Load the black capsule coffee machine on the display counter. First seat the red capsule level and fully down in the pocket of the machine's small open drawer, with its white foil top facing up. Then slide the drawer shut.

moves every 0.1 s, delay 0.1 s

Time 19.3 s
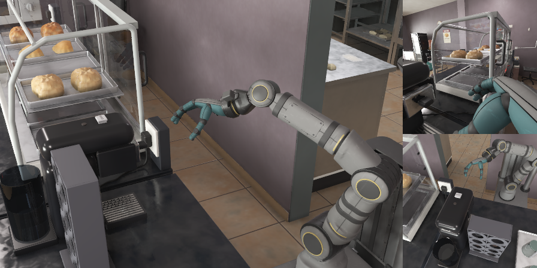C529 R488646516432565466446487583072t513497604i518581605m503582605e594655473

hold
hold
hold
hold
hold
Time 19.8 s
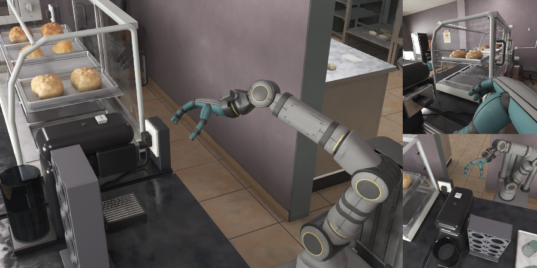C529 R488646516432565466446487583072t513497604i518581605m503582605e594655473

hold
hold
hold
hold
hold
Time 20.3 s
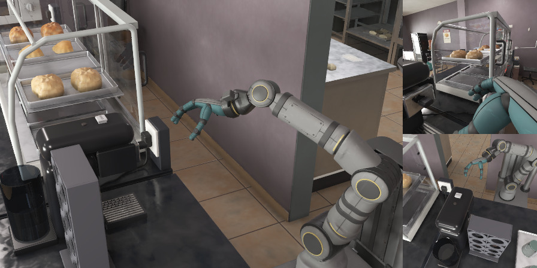C529 R488646516432565466446487583072t513497604i518581605m503582605e594655473

done
